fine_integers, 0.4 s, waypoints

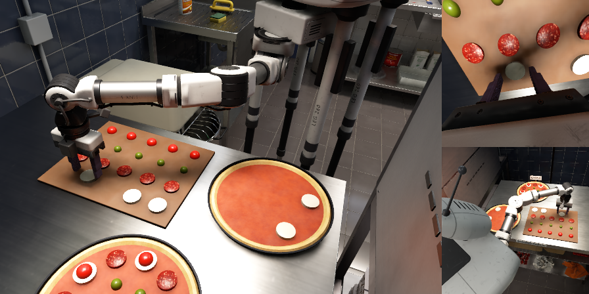R 880 -25 40, 1 0 -100, -49 87 0, 57. Base. Camera 1020 640 614, -52 -58 -63, -76 64 4
88011,-2544,4045,-7964,30327,-1,5651,0,0,0

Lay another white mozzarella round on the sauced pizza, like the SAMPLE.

88014,-2552,2234,-7961,30315,0,5351,-8,3,0
